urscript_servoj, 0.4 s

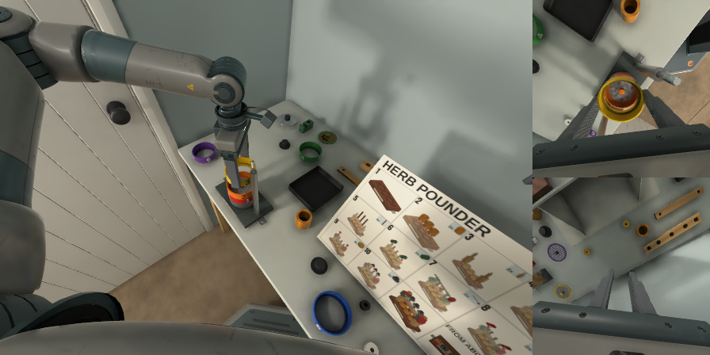R joints 123 82 -110 113 -81 99 -66, 459 -513 262, 1 1 -100, 99 13 1, 31. L joints 101 36 -104 121 -87 78 -9, 505 137 154, 0 0 -100, -100 4 0, 89. Torso joints 705. Base. Head 8 52. Camera 129 9 623, 61 9 -79, 14 -99 0
servoj([2.1441, 1.4263, -1.9190, 1.9776, -1.4118, 1.7300, -1.1487]) # right
rq_move(193) # right
servoj([1.7548, 0.6220, -1.8221, 2.1070, -1.5187, 1.3682, -0.1525]) # left
rq_move(78) # left
set_torso([0.705])
set_base([0.000, 0.000, 0.0000])
set_head([0.1413, 0.9078])

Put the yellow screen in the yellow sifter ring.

servoj([2.1103, 1.6771, -1.9202, 2.0031, -1.5424, 1.7629, -1.4154]) # right
servoj([1.7541, 0.6219, -1.8226, 2.1058, -1.5194, 1.3682, -0.1535]) # left
rq_move(88) # left
set_base([0.000, 0.000, 0.0004])
